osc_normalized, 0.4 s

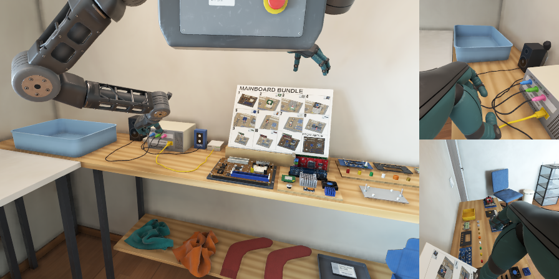R 322 -336 1234, 39 -46 -80, -72 -69 5, 96, tips 15 -12 123, 21 106 124, 4 106 125, -13 107 122. L 404 267 961, 57 -22 -79, -35 -94 1, 19, tips 17 -23 106, 17 -70 108, 6 -43 74, -10 -40 66. Camera -634 98 1257, 95 -6 -30, -6 -100 2

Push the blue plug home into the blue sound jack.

done
